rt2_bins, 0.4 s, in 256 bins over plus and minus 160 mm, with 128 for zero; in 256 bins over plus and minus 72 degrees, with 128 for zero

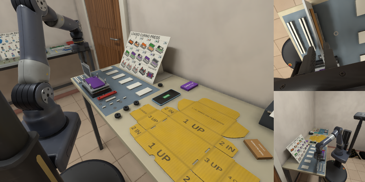R 547 -88 133, 0 0 -100, 51 -86 0, 18. Base. Camera -473 -384 445, 86 -5 -51, -10 -99 -7

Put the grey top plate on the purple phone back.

0 129 128 112 128 127 128 212 128 128 128
